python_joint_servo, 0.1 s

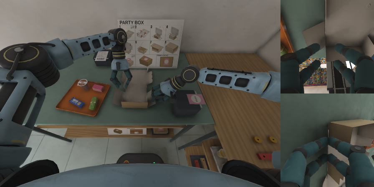R joints 92 54 -108 112 110 -45 -45, 432 -77 45, 0 59 -81, 0 81 59, 0, tips 18 -4 131, 19 7 131, -19 6 130, -19 -5 130. L joints 96 17 -104 61 -60 101 -48, 481 96 98, -45 -2 -89, -2 -100 4, 25, tips 19 21 131, 19 -21 131, -19 -21 131, -19 21 131. Torso joints 622. Base. Head 0 54. Camera 127 -1 511, 58 0 -81, 0 -100 0
right.servo_j([1.610, 0.942, -1.887, 1.958, 1.925, -0.789, -0.782])
right.gripper.move(0.000)
right.move_thumb(0.018, -0.004, 0.131)
right.move_index(0.019, 0.007, 0.131)
right.move_middle(-0.019, 0.006, 0.130)
right.move_ring(-0.019, -0.005, 0.130)
left.servo_j([1.676, 0.292, -1.810, 1.073, -1.042, 1.762, -0.837])
left.gripper.move(0.025)
left.move_thumb(0.019, 0.021, 0.131)
left.move_index(0.019, -0.021, 0.131)
left.move_middle(-0.019, -0.021, 0.131)
left.move_ring(-0.019, 0.021, 0.131)
torso.move(0.622)
base.move(0.000, 0.000, 0.000)
head.move(0.001, 0.949)

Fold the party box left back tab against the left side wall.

right.move_thumb(0.018, 0.013, 0.121)
right.move_index(0.019, -0.020, 0.113)
right.move_middle(-0.019, -0.019, 0.114)
right.move_ring(-0.019, 0.018, 0.115)
left.servo_j([1.701, 0.324, -1.806, 1.106, -1.152, 1.588, -0.855])
left.gripper.move(0.026)
head.move(0.002, 0.948)
